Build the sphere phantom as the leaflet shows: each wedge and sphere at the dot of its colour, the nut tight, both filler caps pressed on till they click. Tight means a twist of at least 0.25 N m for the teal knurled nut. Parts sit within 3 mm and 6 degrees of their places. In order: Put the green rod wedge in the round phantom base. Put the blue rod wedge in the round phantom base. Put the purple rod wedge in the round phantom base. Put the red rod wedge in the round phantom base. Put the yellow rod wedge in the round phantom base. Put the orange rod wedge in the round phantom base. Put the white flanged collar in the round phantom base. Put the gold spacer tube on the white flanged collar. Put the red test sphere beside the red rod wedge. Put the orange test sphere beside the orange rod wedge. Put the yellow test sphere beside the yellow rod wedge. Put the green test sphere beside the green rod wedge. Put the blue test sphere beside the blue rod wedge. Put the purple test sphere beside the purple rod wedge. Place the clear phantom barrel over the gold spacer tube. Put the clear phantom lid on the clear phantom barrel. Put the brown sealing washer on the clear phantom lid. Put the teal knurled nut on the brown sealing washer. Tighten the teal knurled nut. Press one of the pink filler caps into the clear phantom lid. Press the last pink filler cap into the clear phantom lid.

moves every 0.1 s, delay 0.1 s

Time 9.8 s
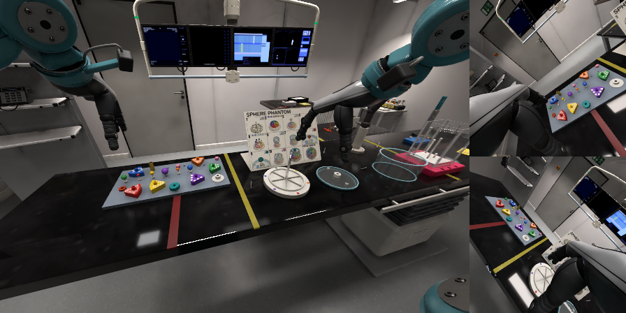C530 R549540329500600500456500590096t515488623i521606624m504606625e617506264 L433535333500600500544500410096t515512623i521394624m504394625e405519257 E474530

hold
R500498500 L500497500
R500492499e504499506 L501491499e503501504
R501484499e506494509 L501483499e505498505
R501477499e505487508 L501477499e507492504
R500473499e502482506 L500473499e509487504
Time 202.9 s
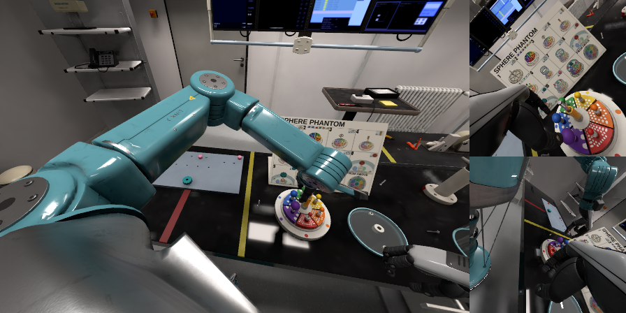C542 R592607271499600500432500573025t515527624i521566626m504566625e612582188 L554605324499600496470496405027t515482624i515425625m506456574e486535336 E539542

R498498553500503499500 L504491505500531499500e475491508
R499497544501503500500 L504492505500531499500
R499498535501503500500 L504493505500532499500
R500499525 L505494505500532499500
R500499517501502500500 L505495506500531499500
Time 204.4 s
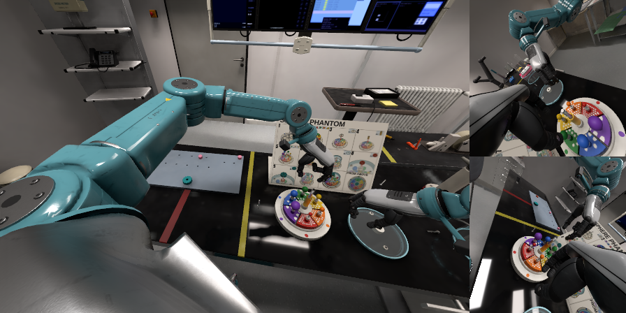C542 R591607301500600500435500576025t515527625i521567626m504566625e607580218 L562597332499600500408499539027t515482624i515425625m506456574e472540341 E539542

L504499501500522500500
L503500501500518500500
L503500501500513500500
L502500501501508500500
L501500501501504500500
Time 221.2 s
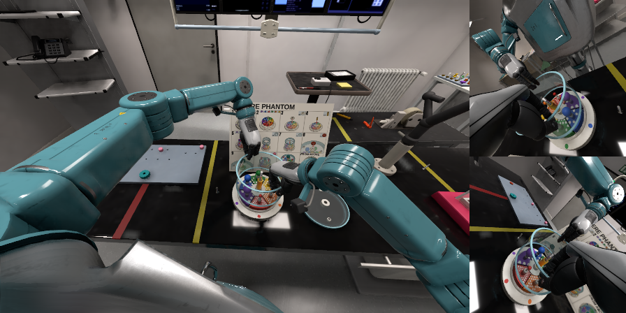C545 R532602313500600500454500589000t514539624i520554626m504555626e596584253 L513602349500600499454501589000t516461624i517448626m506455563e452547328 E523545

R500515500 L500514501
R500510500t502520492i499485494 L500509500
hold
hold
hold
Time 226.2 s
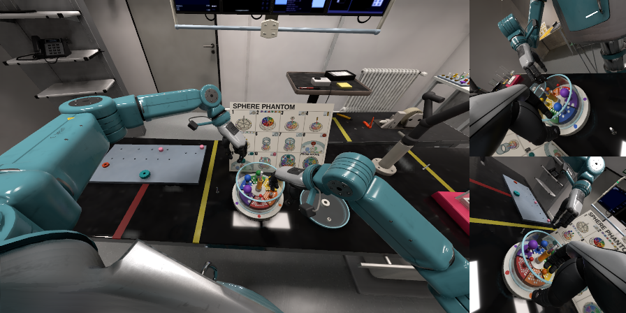C545 R538607314499600499449500586046t515516625i521577626m504577625e599586248 L499602348500600500411500546009t516470624i515436626m507457574e423549325 E523545

R541500508500489500500 L474492498500467500500
R542506508500488500500 L473492498500467499500
R541509508500488500500 L473492497500467499500
R540513508500489500500 L473492497500466500500e468488476
R539516508501489500500 L474491497499466500500
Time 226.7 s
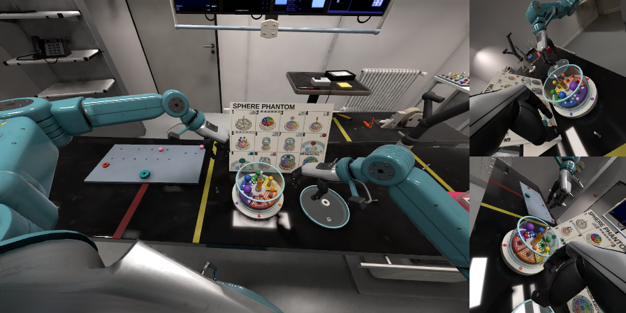C545 R559608318500600499432501574046t515516625i521577626m504577625e609581242 L485598347501600500401501488009t516470624i515436626m507457574e400545314 E523545

R538519507501489500500 L474491497499467500500
R535520506500490500500 L474492497499467500500
R531518506500491500500 L474492498500467500500
R527516506500492499500 L475492498500468500500
R523514505500493499500 L477492498500470500500
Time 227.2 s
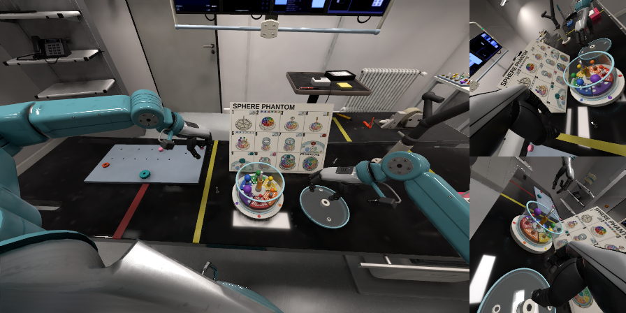C545 R577618321499600499420500560046t515516625i521577626m504577625e611579240 L471594346501600500425501434009t516470624i515436626m507457574e387541301 E523545

R519512504500494499500 L479494498500474501500
R516509503501496500500 L483495499499479501500
R513507502501497500500 L488496499499483500500
R510506502500497500500 L492497499500488500500
R506504502 L495499499500493500500
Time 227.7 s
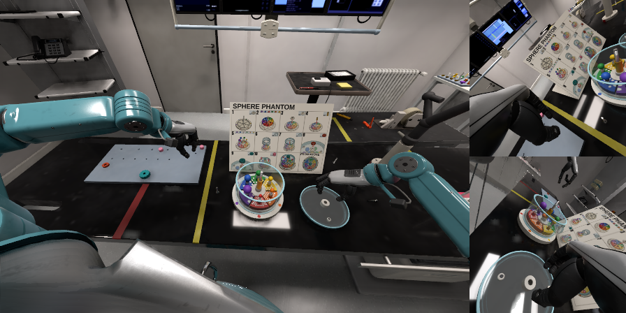C545 R586623323499600500415500553046t515516625i521577626m504577625e610579242 L462591345501600500457500410009t516470624i515436626m507457574e383541296 E523545

R503501501 L497500500
hold
hold
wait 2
R498504497
R496509494500500499500
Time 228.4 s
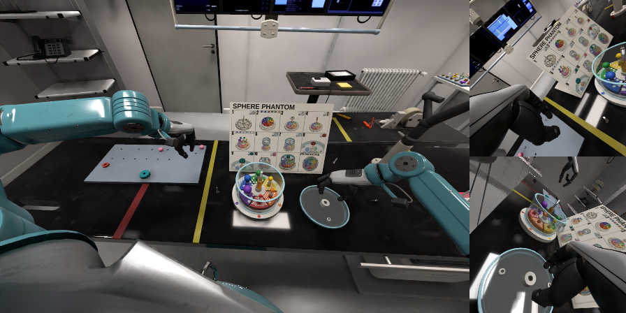C545 R587624323500600500414500552046t515516625i521577626m504577625e610578243 L461591345501600500461500408009t516470624i515436626m507457574e383541296 E523545

R495515492
R496518492
R497517494
R498514497
R499510499
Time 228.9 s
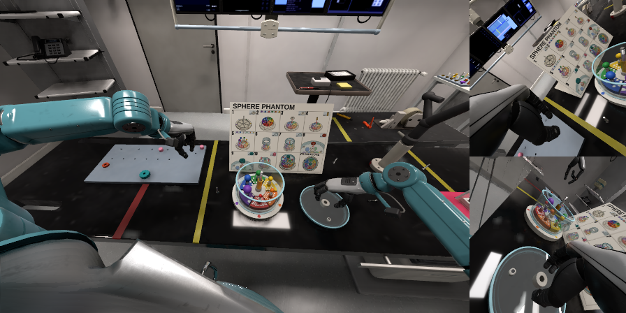C545 R585631320500600500414501552046t515516625i521577626m504577625e609582240 L461591345501600500460500408009t516470624i515436626m507457574e383541296 E523545

R500507500
hold
R500502500
hold
Ri500501500m501500500
hold
Rt500507500i500495500m500495500
Rt500506500
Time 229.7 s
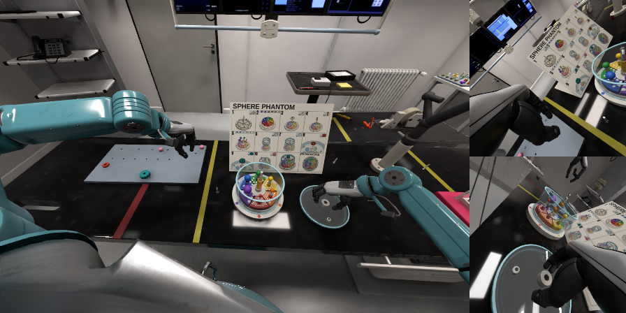C545 R585634320500600500414500552046t515516625i521577625m504577625e609583240 L461591345501600500460500408009t516470624i515436626m507457574e383541296 E523545

Rm500495500
Rt500505500i500494500m500495500
Rt500505500m500495500
Rt500505500i500494500m500495500
Rt500506500i500494500m500495500
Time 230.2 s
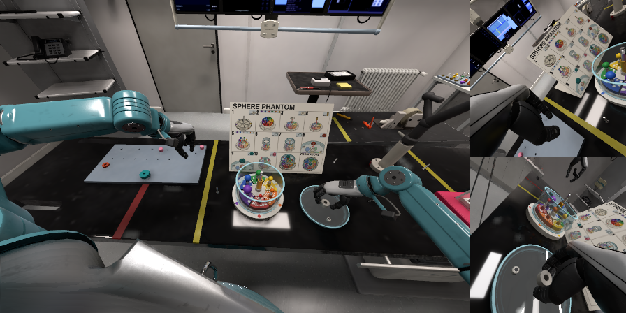C545 R585634320500600500415500552032t515523625i521569626m504569625e609583240 L461591345501600500460500408009t516470624i515436626m507457574e383541296 E523545

Rt500506500i500494500m500495500
Rt500507500i500496500m500500499
Rt500506500i500499500m500501500
Rt500505499i500495499m500498500
Rt501514495i500488496m500493498
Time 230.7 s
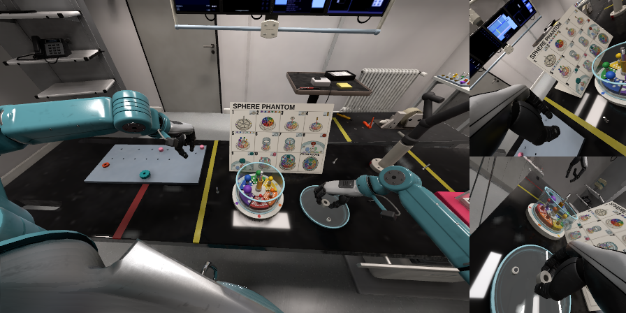C545 R585633320500600500415500552024t515528625i521566626m504567625e609583240 L461591345501600500460500408009t516470624i515436626m507457574e383541296 E523545

Rt502523492i499482494m500490497
Rt502526490i499481493m500490496
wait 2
R501498499
R501493499
R500487500t502522492i499484494m501492497
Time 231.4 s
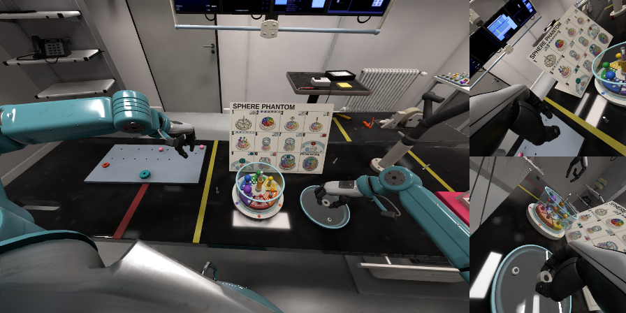C545 R585633320500600500415501552019t515530624i522563625m503564625e609583240 L461591345501600500460500408009t516470624i515436626m507457574e383541296 E523545

R498481501500501500500t503524491i499483494m501491497
R492472502500507500500t502522492i498484494m501492497
R486463504500513500500t503524491i498483494m501491496
R478456505500520500500t503525491i498482494
R471453506500525500500
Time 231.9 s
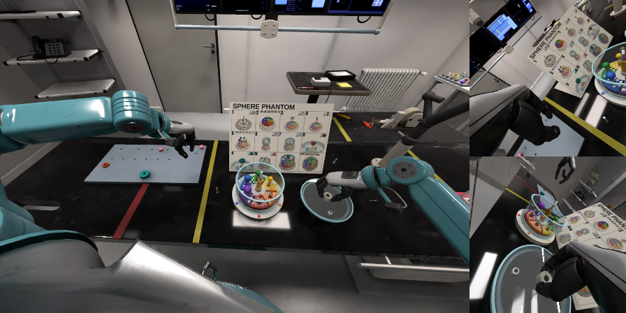C545 R581620321501600499422501563019t515530624i521563625m504564625e611580239 L461591345501600500460500408009t516470624i515436626m507457574e383541296 E523545

R463455507500528500500
R457460508500530500500
R453466508500532500500
R451471508501532501500
R449476509501532501500
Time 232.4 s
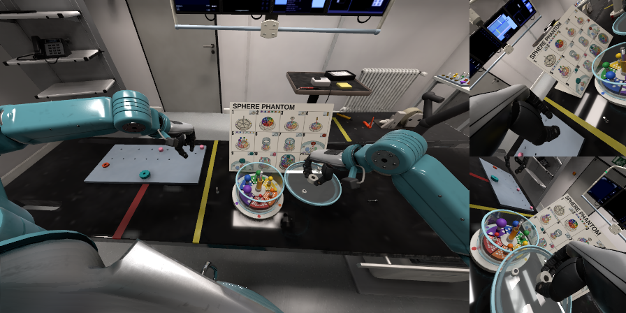C545 R560599325501600499464501593019t515530624i521563626m504564625e608577246 L461591345500600500460500408009t516470624i515436626m507457574e383541296 E523545

R449481508500532500500
R449484508500531500500e456489542
R450487508500530500500e458477540
R456490507500527500500e462470535
R462493506501524500500e465471528
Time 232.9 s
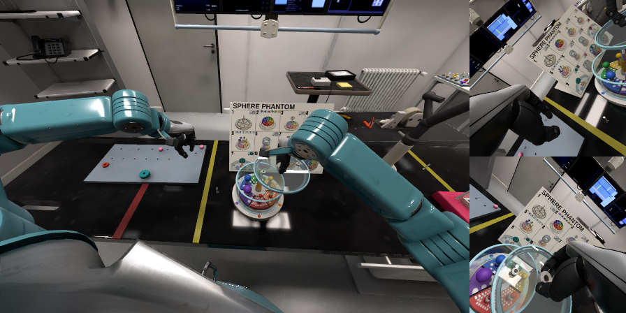C545 R534590329500600500519500598019t515530624i521563626m504564625e588573267 L461591345500600500460500408009t516470624i515436626m507457574e383541296 E523545

R472501504501518500500e472480518
R481508503500512500500e481487511
R490511502500507500500e491493505
R496510501e499497501
Re502498500
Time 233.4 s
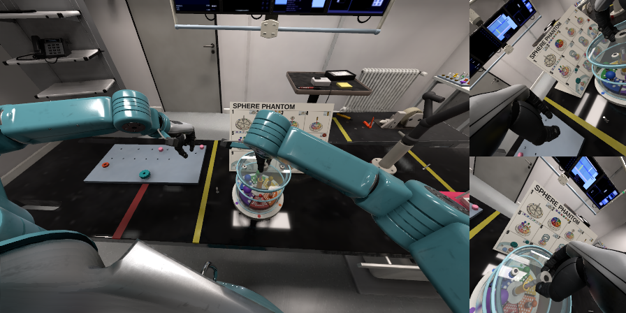C545 R522593331501600500543500590019t515530624i521563626m504564625e575563276 L461591345500600500460500408009t516470624i515436626m507457574e383541296 E523545

hold
hold
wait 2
R500501500500501501500
R499502501501502501500e501498500
R499503502501502501500e501495501
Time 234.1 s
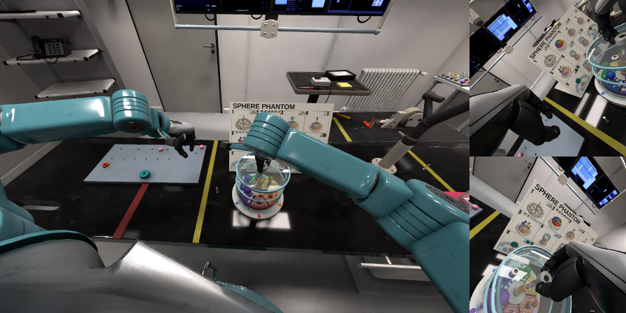C545 R522594331500600500543500590019t515530624i521563626m504564625e575563276 L461590345501600500460500408009t516470624i515436626m507457574e383541296 E523545

R500503501e502494501
R500504500e502496501 L500500500
R500504500e501499500
R500504500e500500500
R500503500
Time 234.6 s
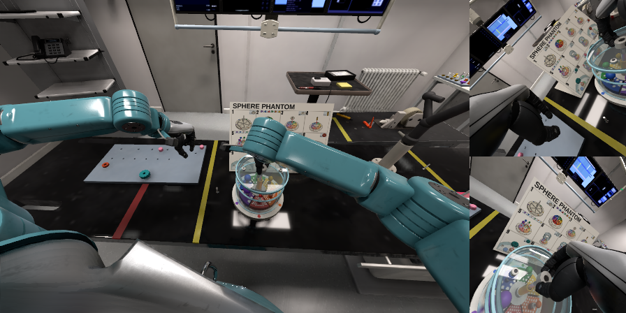C545 R522596331499600501544499590019t515530624i521563626m504564625e576561276 L461591345501600500460500408009t516470624i515436626m507457574e383541296 E523545

R500502500
hold
hold
hold
R500505500
R500511500501500500500
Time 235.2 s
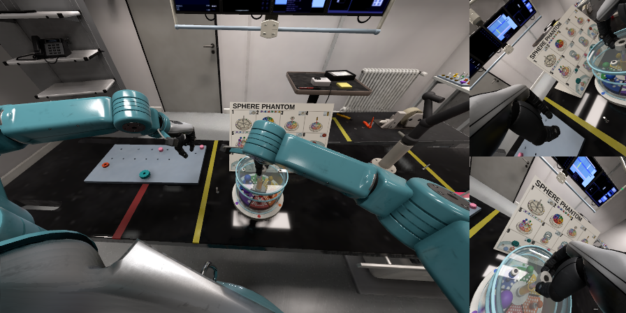C545 R522597331499600501544499590019t515530624i521563626m504564625e576561276 L461591345501600500460500408009t516470624i515436626m507457574e383541296 E523545

R500516500
R500517499
R500514500
R500510500
R500507500
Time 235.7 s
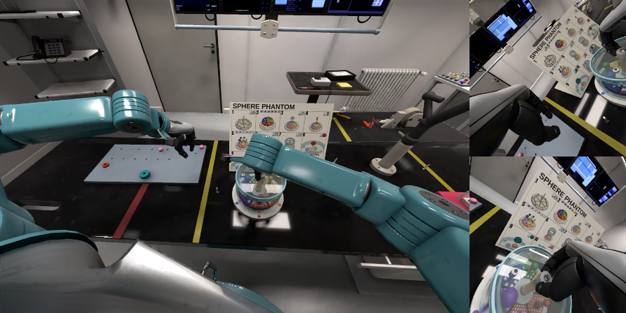C545 R522605331499600502544499590019t515530624i521563626m504564625e576565274 L461591345501600500460500408009t516470624i515436626m507457574e383541296 E523545

R500504500500499500500
hold
hold
hold
Lt499504501i499494501
Lt499517503i499480502
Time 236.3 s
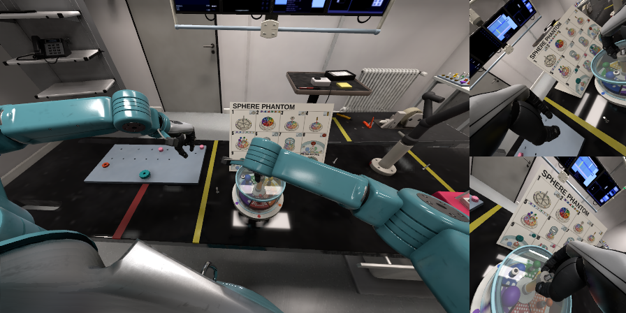C545 R522607331499600502544499590019t515530624i521563626m504564625e576566274 L461591345501600500460500408009t516470624i515436626m507457574e383541296 E523545

Lt499531501i499469500
Lt500536498i500469498
Lt501527496i501477496
hold
hold
